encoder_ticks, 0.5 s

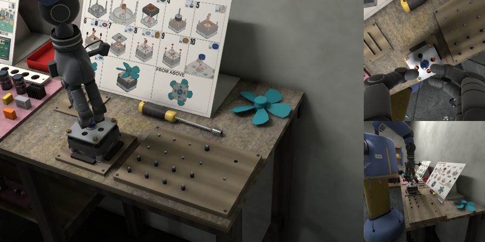R joints 120 19 -115 122 -64 17 -106, 602 3 91, 0 0 -100, 43 -90 0, 22, tips 0 -23 158, 15 21 160, -15 21 160. Torso joints 574. Camera 787 -917 766, 2 79 -62, 99 -9 -7
3410,2267,742,3431,1322,2236,846,22,0,-23,158,15,21,160,-15,21,160,574

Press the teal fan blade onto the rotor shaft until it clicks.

3434,2269,723,3318,1301,2305,763,38,0,-31,158,15,29,160,-15,30,160,574
